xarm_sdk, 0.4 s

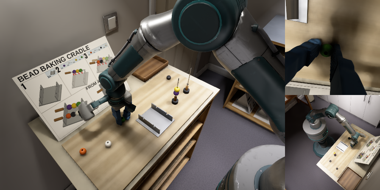R 629 -49 24, 1 1 -100, 34 94 1, 25. Camera 306 313 661, 35 -61 -71, -88 -48 -2
arm.set_servo_cartesian([629.0, -49.2, 24.2, 179.4, 0.4, 159.8])
arm.set_gripper_position(234)

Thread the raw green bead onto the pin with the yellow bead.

arm.set_servo_cartesian([622.4, -57.7, 49.0, 179.4, 0.4, 159.8])
arm.set_gripper_position(222)
